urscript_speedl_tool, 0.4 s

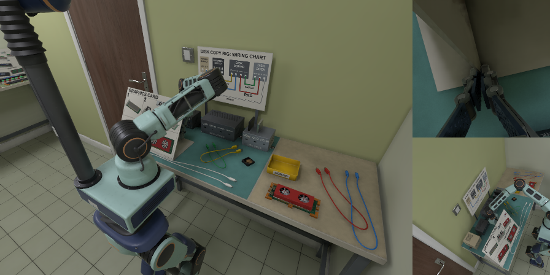R -157 647 999, -15 96 -24, -85 0 53, 2. Base. Camera 1527, -1 56 83, 100 2 0

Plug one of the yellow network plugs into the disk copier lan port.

speedl(in_tool([0.001, 0.004, 0.000, -0.01, -0.01, -0.02]), a=5)
rq_move(254)
set_base([0.000, 0.000, 0.000])
